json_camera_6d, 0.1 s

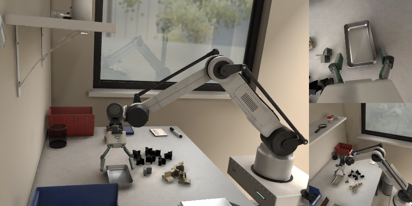R -151 271 1136, 10 91 -40, -96 -2 -27, 110. Camera 583, 8 -96 -25
{"arm": {"position": [-0.151, 0.271, 1.136], "rotation": [0.250, -0.416, -0.874, -0.963, -0.015, -0.268], "gripper": 0.110}}

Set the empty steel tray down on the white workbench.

{"arm": {"position": [-0.150, 0.262, 1.135], "rotation": [0.250, -0.416, -0.874, -0.963, -0.015, -0.268], "gripper": 0.110}}
